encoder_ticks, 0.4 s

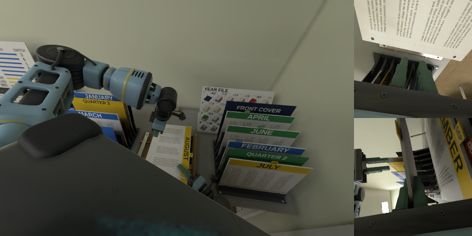R joints 9 1 -39 88 96 -34 -9, 325 151 107, 30 96 0, 0 0 -100, 5. L joints 113 50 -121 115 86 -85 -4, 380 312 208, -11 28 -95, -93 -38 -1, 21. Torso joints 503. Base. Head 30 45. Camera 103 41 681, 61 35 -71, 50 -87 0
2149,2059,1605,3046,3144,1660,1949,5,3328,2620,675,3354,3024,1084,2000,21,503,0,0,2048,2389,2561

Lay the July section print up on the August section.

2154,2057,1603,3009,3188,1658,1890,0,3330,2607,681,3352,3041,1092,2006,21,503,0,0,2048,2390,2561
